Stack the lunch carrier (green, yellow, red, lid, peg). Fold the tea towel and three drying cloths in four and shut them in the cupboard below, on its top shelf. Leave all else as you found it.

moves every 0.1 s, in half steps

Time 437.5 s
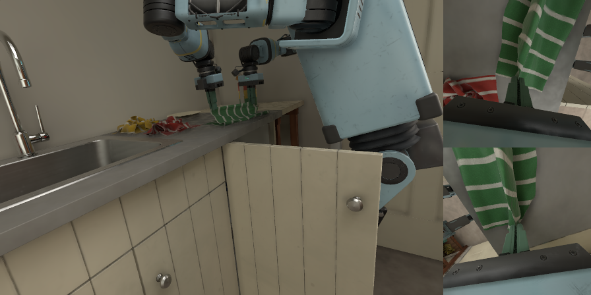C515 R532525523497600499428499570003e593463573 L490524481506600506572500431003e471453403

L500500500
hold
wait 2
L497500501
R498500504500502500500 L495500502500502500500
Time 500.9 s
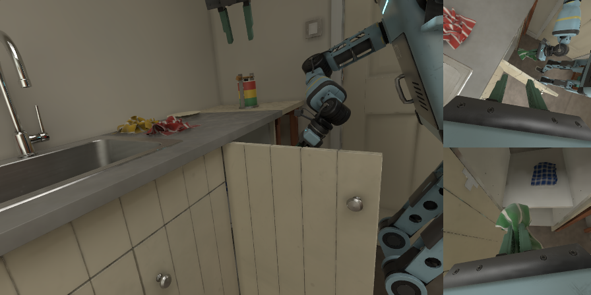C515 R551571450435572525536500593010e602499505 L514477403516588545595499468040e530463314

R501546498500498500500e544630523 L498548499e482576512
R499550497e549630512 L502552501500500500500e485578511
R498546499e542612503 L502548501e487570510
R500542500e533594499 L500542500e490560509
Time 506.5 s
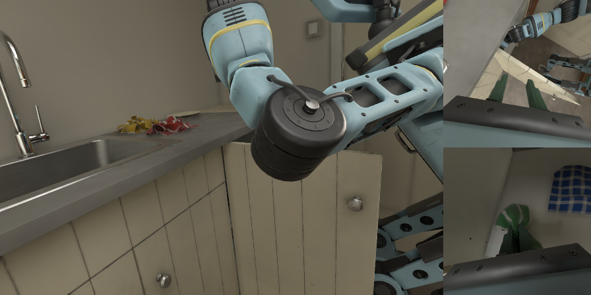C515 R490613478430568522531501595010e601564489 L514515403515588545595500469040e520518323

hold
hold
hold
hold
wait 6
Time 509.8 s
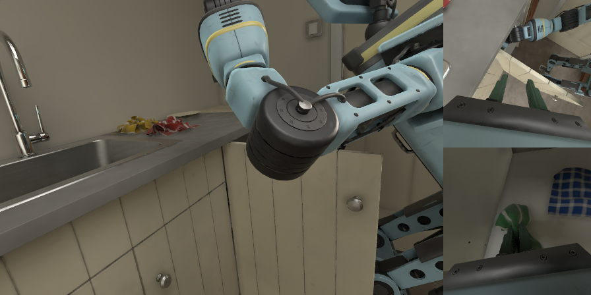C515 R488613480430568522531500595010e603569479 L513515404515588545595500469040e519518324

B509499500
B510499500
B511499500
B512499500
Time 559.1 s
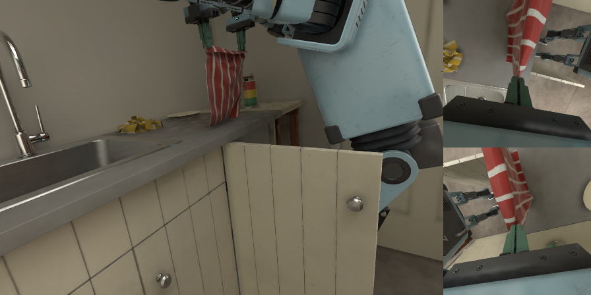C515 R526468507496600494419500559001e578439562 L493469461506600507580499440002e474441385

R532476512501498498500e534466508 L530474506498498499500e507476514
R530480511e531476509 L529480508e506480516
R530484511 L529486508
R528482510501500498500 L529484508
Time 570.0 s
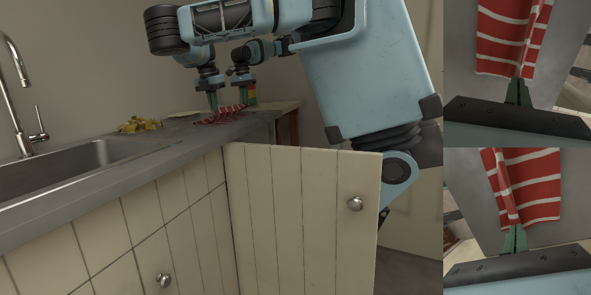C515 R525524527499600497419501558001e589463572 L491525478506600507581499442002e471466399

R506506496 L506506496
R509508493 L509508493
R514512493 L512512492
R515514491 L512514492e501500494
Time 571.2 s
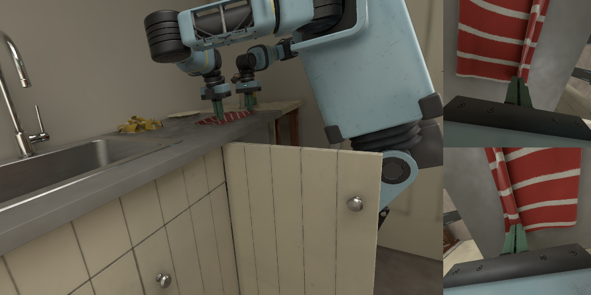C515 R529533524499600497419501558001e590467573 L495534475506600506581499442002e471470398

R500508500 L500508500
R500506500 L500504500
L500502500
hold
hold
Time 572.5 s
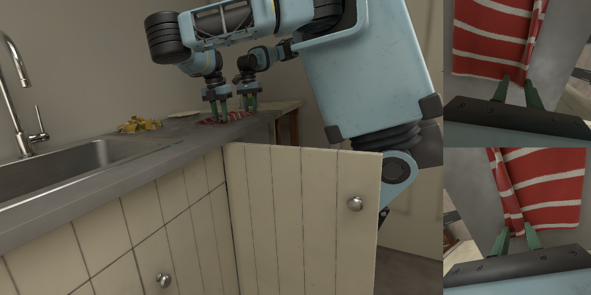C515 R530534524499600497419501558032e591468573 L496534475506600507581499442032e471471397

R501488498 L503488499
R501482498 L503482499
R500476500500498500500 L503478497500498500500
R497474503498496499507 L504474495500494500507
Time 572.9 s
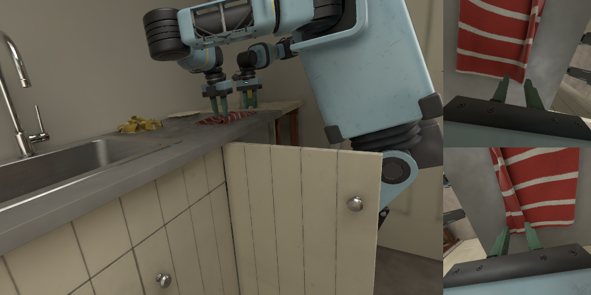C515 R530529523499600496418501557032e591466573 L497530474506600507582499443032e471469397

R491472507497490501500 L506470496503490499500
R483468510497486503514 L508468497503486499514
R478466515497484503500 L509468495503482499500e499478493
R476468516497482503506e496480498 L510468496501482498506
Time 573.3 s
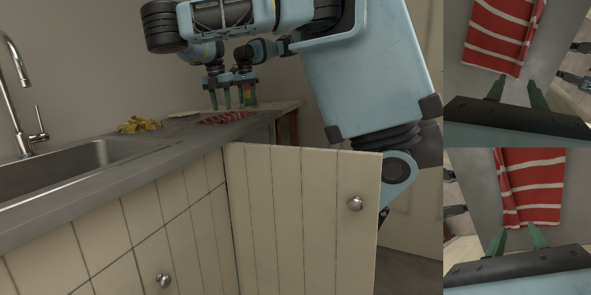C515 R527522526498600494412501548051e591464573 L499523473505599509588499453051e471465395

R476470516497482503500 L509470495501482498500
R479472513497484501500 L508472497503484499500
R488482508497488501500 L505482498503490499500
R491490505 L503490499501494498500
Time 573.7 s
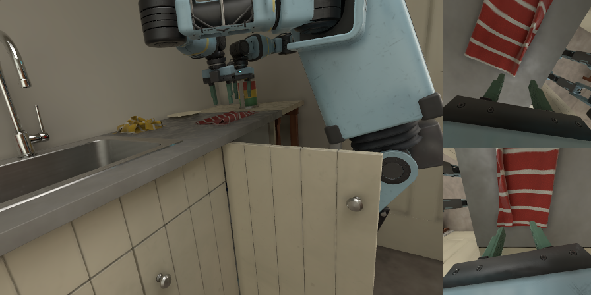C515 R523517528497600491408501538052e590461573 L500518473505599511592499462052e471462394

R497498503500498500500 L503496499
hold
hold
R498500499500498500500 L501500503500498500500
R492500499498494499500 L503500503500494500500
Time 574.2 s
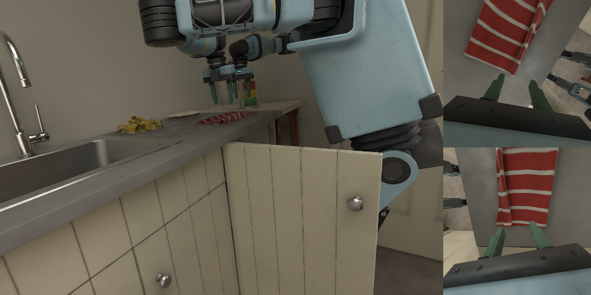C515 R522517528497600491407501537052e590461573 L500518473506599511593499463052e471462394

R481500498497486501500 L507500509502486501500
R473500497497478501500 L512500514502480501500
R467498497497474501500 L514498517502474501500
R464498498496472500500 L516498520502470501500
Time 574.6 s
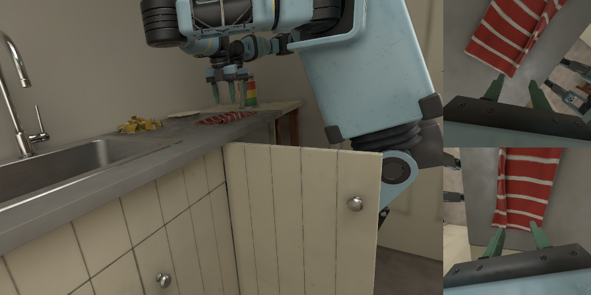C515 R517517528499599489403501523052e585462571 L503518475503599513597500477052e471462397

R461498499496470500500 L517498520503470499500
R462498497497470501500 L518498519503470499500
R462498497497470501500 L516498518502470501500
R462498497496470500500 L516498520502470501500
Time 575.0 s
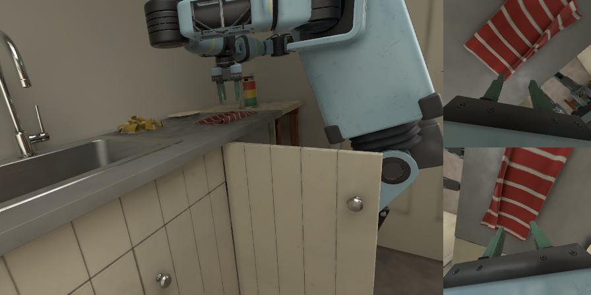C515 R509516527502599486400502500052e578463567 L506517480500599515600500500052e472462402

R462500497495470502500e466498479 L516498520503470499500
R462500497497470503503 L516498520503470499503e504492526
R465500496497470501500 L516500520502470501500
R468500493496470500500 L513500521502468501500
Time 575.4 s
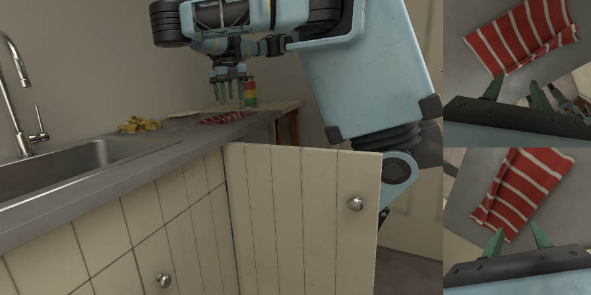C515 R501516526505599483403501477055e571463562 L510517484497599516597500523055e473461409

R474506489496468500500 L509506524502468501500
R480512485498468499500 L503512528504468502500
R486516483498468499500 L501516529504468502500
R488516482498466499500 L499516528502468501500
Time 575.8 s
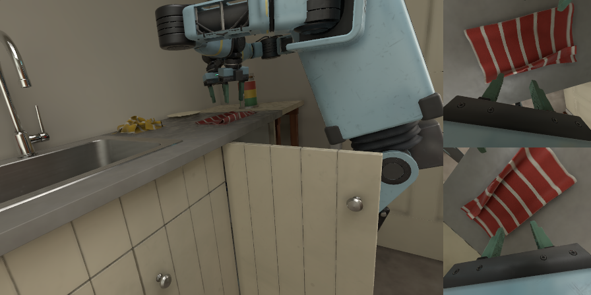C515 R496519523510598483411501454055e564465556 L511519490492598516589500546055e475462415

R489516480498466499500 L498516530502466501500
R487516479498468499500 L498516530504466502500
R487518479498468499500e477504473 L499518528503468503500
R489516480498466499500e477502473 L499518528503468503500
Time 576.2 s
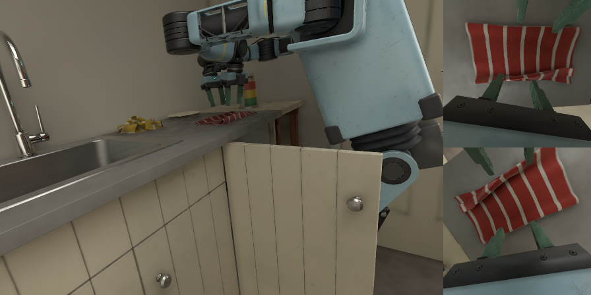C515 R493522519515598484426500433055e559467550 L510523496486598515574500567055e477464422

R490514483498470499500e481504474 L499514528502470501500
R491514485498474499500 L499514523502474501500
R493510491498482499500 L500510515502482501500
R496506494498490499500 L501506507500490500500
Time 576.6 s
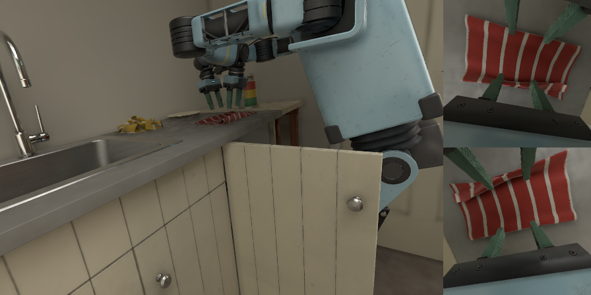C515 R492525516519597486440500420055e555468545 L510526501483598513560500580055e480466428

R499502497500496500500 L500500504500496500500
R500500500
hold
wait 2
R500502500 L500502500
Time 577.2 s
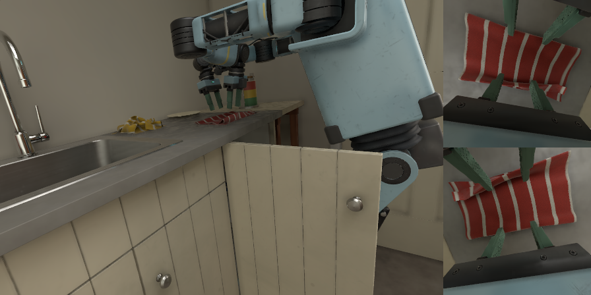C515 R491525515519597486441500419055e555468545 L510526502483598513559500581055e480466428

L500504500
R503508499 L500508500
R503512499 L500512500
R503516499 L502518501
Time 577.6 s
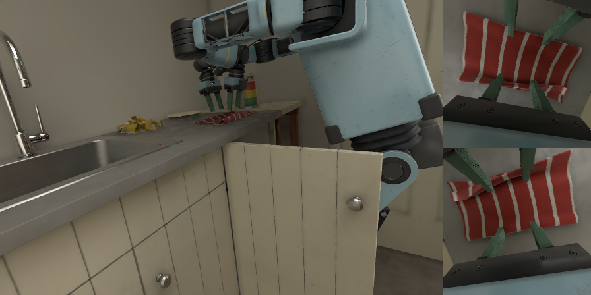C515 R492527515519597486441500419055e555469545 L510528502483598513559500581055e480467428

R503516499 L502518501
R504518500 L500518500e501504503
R504518500 L500518500e501502503
R503516499500502500500 L502520501
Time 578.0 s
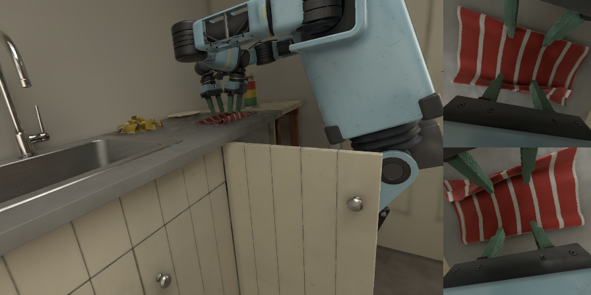C515 R493531515519597486441500419055e555471545 L511532502483598512558500581055e480469429

R503516499 L501520503500502500500
R503516499 L499518502
R502514501 L500514500
R502508501500500500497 L500510500
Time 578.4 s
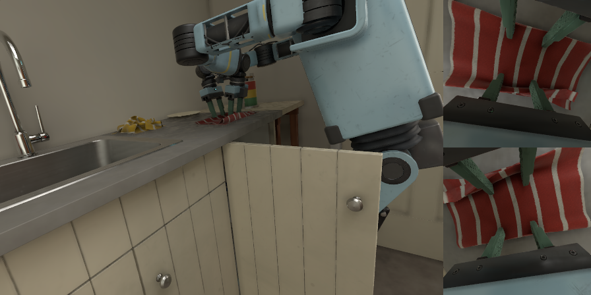C515 R493534515519597486441500419055e556473546 L511535502483598513559500581055e481471429

R502504501 L500506500
R500502500
hold
hold
hold
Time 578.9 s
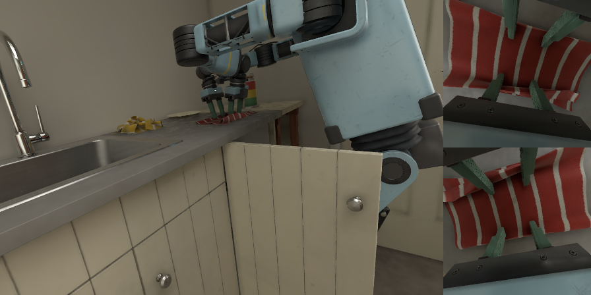C515 R493535515519597486441500419052e556474546 L511536502483598513559500581055e481471429

R501500498500500500503
hold
R500500500
R499500502500500500497
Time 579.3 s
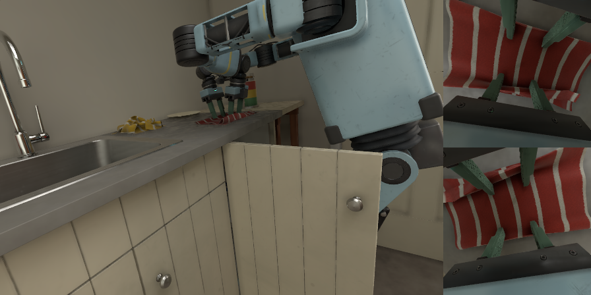C515 R493535515519597486441500419054e556474546 L511536502483598513559500581055e481471429

hold
R500502500 L500502500
R501504498 L500504500
R501504498 L499506502
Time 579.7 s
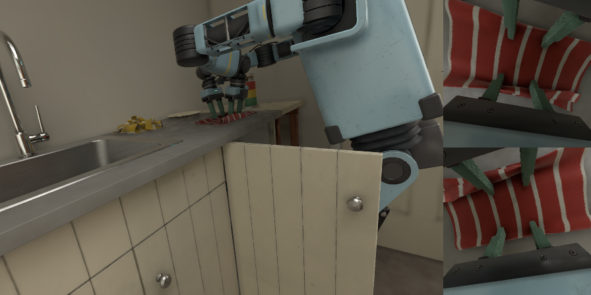C515 R493535515519597486441500419052e556474546 L511537502483598513559500581055e481471429

R503504499 L499506502
R502506501500500500503 L499506502500500500497
R500504500 L499508502
R500504500
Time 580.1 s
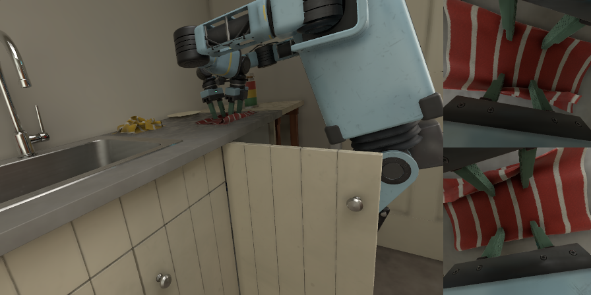C515 R493535515519597486441500419055e556474546 L511537502483598513559500581052e481472429

R500506500500500500497 L498508499
R500504500500500500490 L498508499500500500493
R500506500500500500490
L500506500
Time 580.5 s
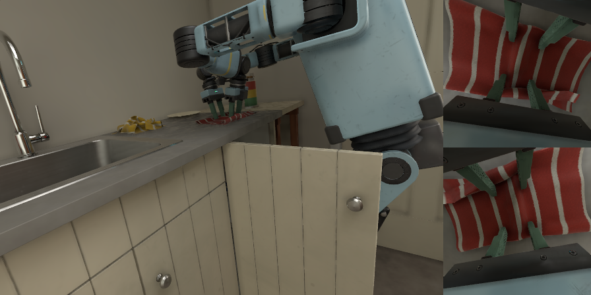C515 R494536515518597486441500419044e556474546 L511537502483598513559500581045e481472429

R499506502500500500503
R499506502500500500495 L498506499500500500493
hold
R500504500
hold
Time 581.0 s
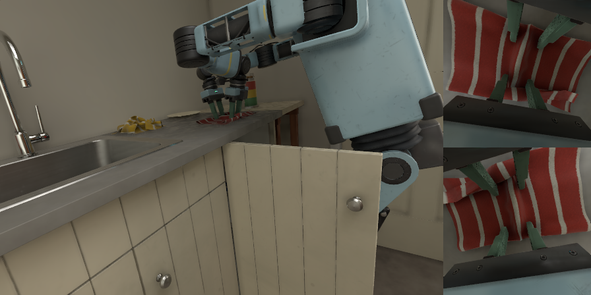C515 R494536515518597486441500419039e556474546 L511537502483598513559500581038e481472429

R499506502500500500492 L500506500500500500493
hold
hold
hold
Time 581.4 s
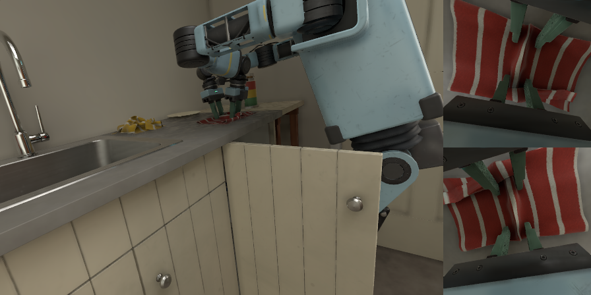C515 R493536515518597486441499419032e556474546 L511537502482597514559500581032e481472429

R499506502501500498493 L500506500498500499493
hold
R500506500500500500500
hold
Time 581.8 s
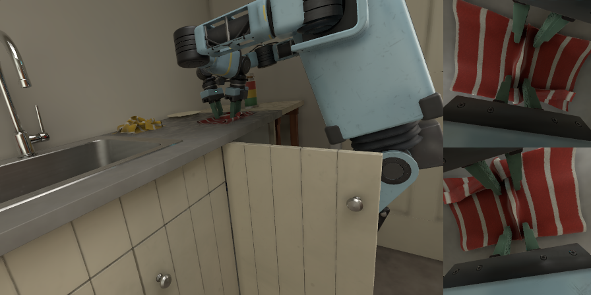C515 R493536515518597486441500419025e556474546 L511537502483598513559500581025e481472429

R501506503500500500493 L498508499500500500493
hold
R500506500 L499506497
hold
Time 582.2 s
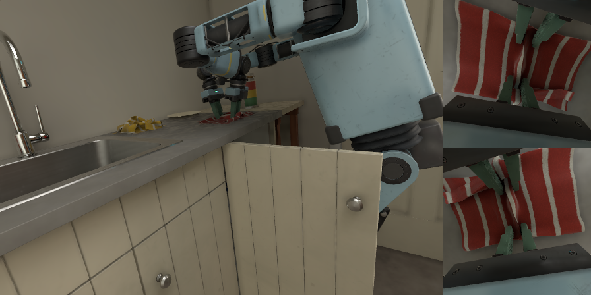C515 R493536515518597486441500419019e556474546 L511537502482598513559500581018e481472429

R500506500500500500493 L501508498498500499493
hold
hold
L500506500
R499506502500500500495 L501506498500500500493
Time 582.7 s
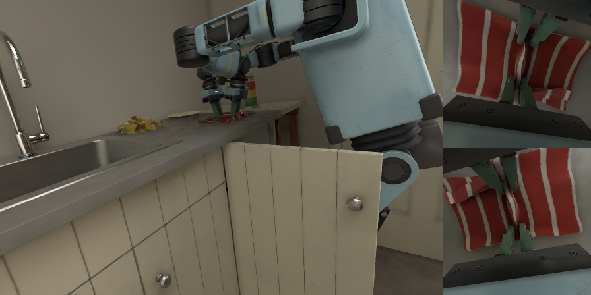C515 R493536515518597486441500419007e556474546 L510537503482598513559500581011e481472429

L501506498500500500493
L501508498498500499497
hold
L501508498498500499494
R499508502
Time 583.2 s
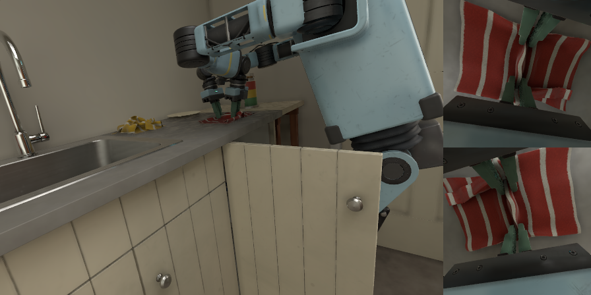C515 R494536515518597486441500419007e556474546 L510537503482597513559500581011e481472429

hold
hold
R499506502
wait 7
R499508502
hold
hold
R499506502
hold
hold
hold
hold
R499508502
hold
hold
R499506502
hold
hold
hold
R499508502
hold
hold
R499506502
hold
hold
hold
R499508502
hold
hold
R499506502
hold
hold
R499508502
hold
hold
R499506502
hold
hold
R499508502
hold
R499506502
hold
hold
R499508502
hold
hold
R499504502 L501506498
R499498502 L499500497
R498486504500502500500 L499486497498502499500
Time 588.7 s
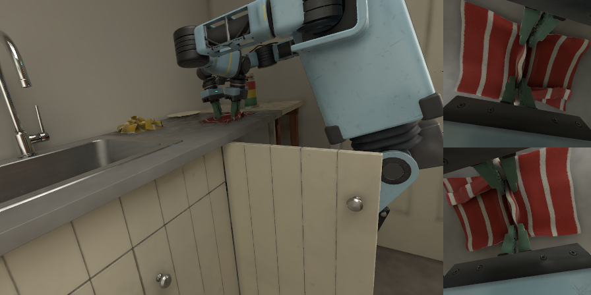C515 R494535515518597486441500419006e556475546 L510537502482598513559500581010e481472429

R496472505500504500495 L501472498500504500500
R496460505500506500500 L501462498500504500500
R498458504 L501458498500506500500
R498458506500504500500 L501456498500506500500
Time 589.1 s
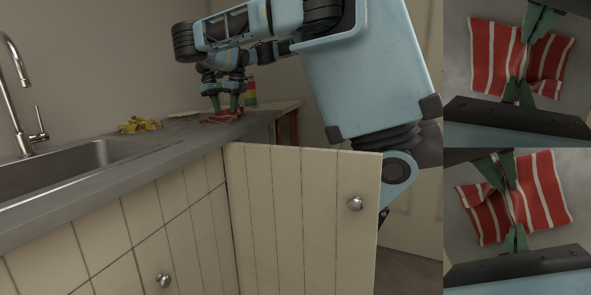C515 R493528515518597485438500421003e556471547 L510529502482597514562500579010e480468428

R496458505502506501500 L499458497500504500500
R496460505502508501500 L496458498498506499500
R495462507500510500500 L496460498497510501500e498470495
R495466511499518502500 L491464501497518501500
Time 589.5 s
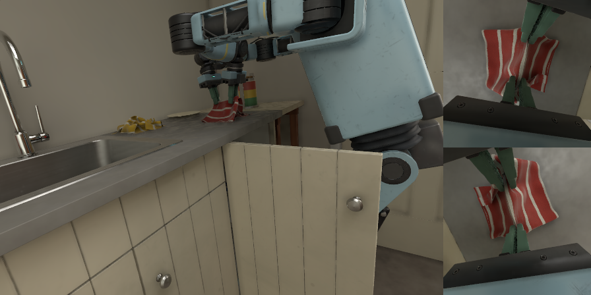C515 R493519516517597485434500425003e557467547 L509520502483597514566501575010e480463427

R495470513498524504500e513480514 L484470502497524503500
R494474515498528506500 L478474501497528503500
R494474515498532506500 L473474502498532506500
R494476515498532506500 L475476502498532506500
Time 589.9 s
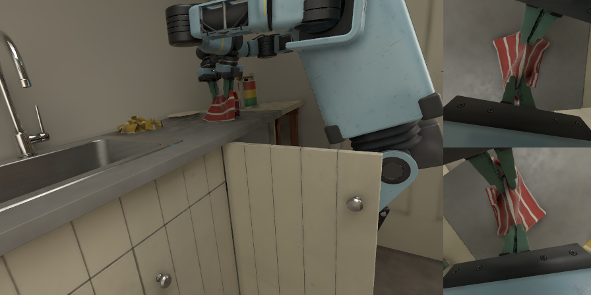C515 R492512519510597480420496440003e560463551 L504514502483597516580504560010e479459425

R494476515498532506500 L475476502498532506500
R494476515498532506500 L474476504496532505500
R496474516498532506500 L472476503496532505500
R496474516498532506500 L475474502498532506500
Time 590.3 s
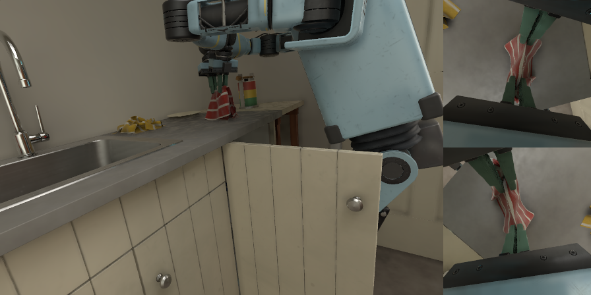C515 R490507522501597477408492461003e564462555 L499508503483597518592509539010e478456422

R496476516498532506500e520486519 L475474502498532506500
R494478515497532507500e521486518 L472476503497532507500e498482490
R493482517499532508500 L474482504498530510500
R492486514500530511500 L473486508500530511500
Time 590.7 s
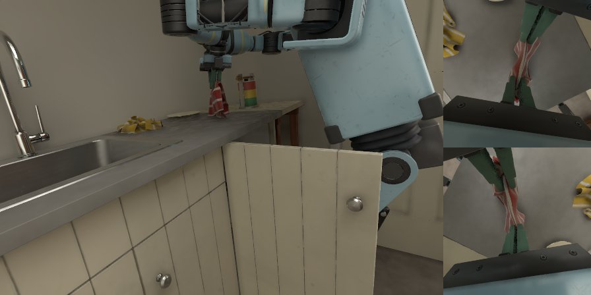C515 R489501525490597476402486484003e568459559 L493503504482596521598514516010e477453420

R491496511503530514500 L470494509501528513500
R491498511504528517500 L469496511502528516500
R491498511506528518500 L470498513503528519500
R491500511506528518500 L470500513506526518500
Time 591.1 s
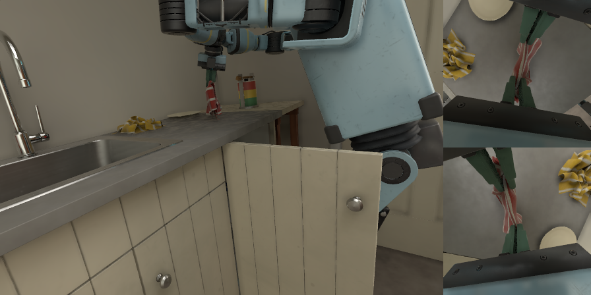C515 R487501528474595482403475505003e573459563 L487502507477594527597525494010e477452418

R490500509506528518500 L470500513506526518500
R490500509504526517500 L472500514504528517500
R491500511504526517500e517492512 L471498516503528519500
R493500512504528517500 L470498515506528518500e497496488
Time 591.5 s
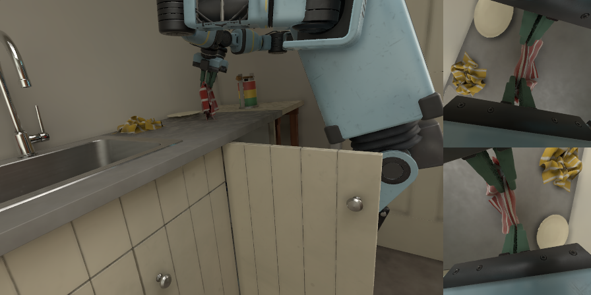C515 R485500529461592491409463521003e577459566 L481502510472590534590537478010e476453416

R492498509506528518500 L470498515506528518500
R492494509505528519500 L470496515506526518500
R493500510506528518500 L472502514504526517500
R493498512504526515500 L475498513504526517500
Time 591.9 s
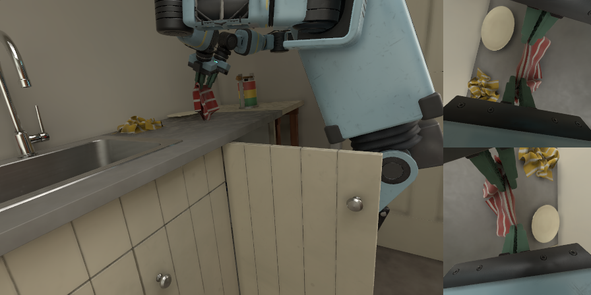C515 R483500532448585504422451538003e579458567 L475501513469584544579549462009e475453413

R493498510503522512500 L477498512504522515500
R497500507502514510500 L483500508502514510500
R499500506502508505500 L490500502500506504500
R500500504 L496500500501502503500
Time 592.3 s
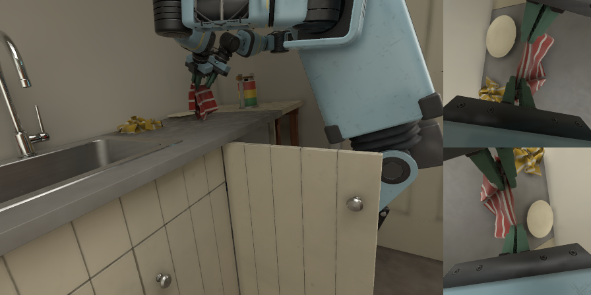C515 R482499533442580513433443547003e579459567 L470501516468580550567557452009e474454412

hold
hold
hold
hold
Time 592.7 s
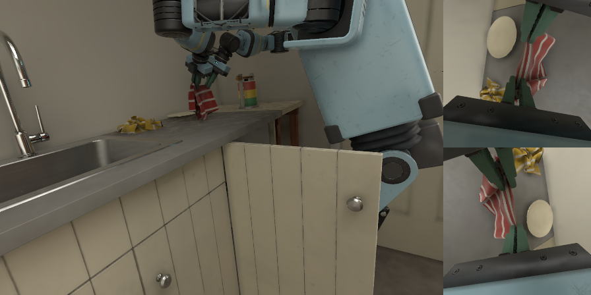C515 R482499533442580513433443547003e579459567 L470501516467580551566558452009e474454411

hold
hold
hold
hold
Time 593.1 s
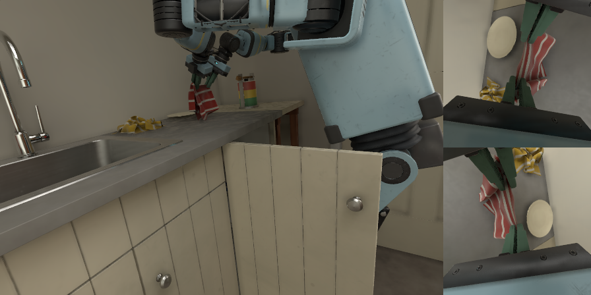C515 R482499533442580513433443547003e579459567 L470501516467580551566558452009e474454411

hold
hold
hold
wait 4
R504502502502502501500 L502502496
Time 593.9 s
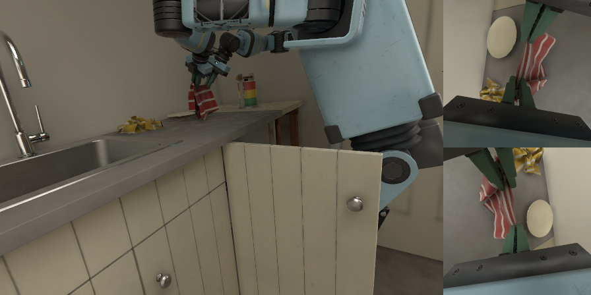C515 R482499533441580514433443547003e579459567 L470501516467580551566558452009e474454411

R504506500 L503504493
R510512496503500503500 L508510491501498503500
R515516491505500504500 L512516488504498506500
R520520489506500507500 L517520486506500507500
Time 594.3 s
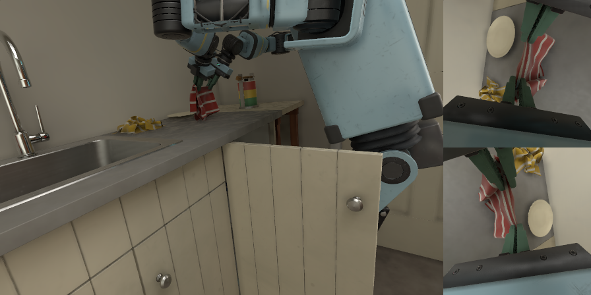C515 R484502532439577516435439546003e580460568 L473503514465577553565561454009e474455410

R521520487508500508500 L520520484505500509500
R522520485506500507500 L520520483505498509500
R522520485505500504500 L519520482504498506500
R522522485503500503500 L520520483
